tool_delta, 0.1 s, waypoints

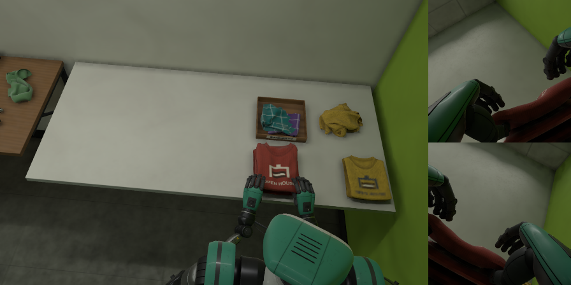R 370 1391 752, -18 32 93, -1 -94 33, 38, tips 15 20 124, 21 72 125, 4 73 125, -13 72 121, -27 74 110. L 232 1387 761, 31 33 89, -6 94 -33, 28, tips 15 -25 124, 21 -68 125, 4 -68 125, -13 -69 122, -28 -71 109. Base. Camera 2262, 2 82 57, 100 -2 0

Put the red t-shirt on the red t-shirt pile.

R503490488502500500511t502489501i500500500m500500500l500500500 L501505488499500500501t500500500i500499500m500499500r500500500l500500500 B500500500
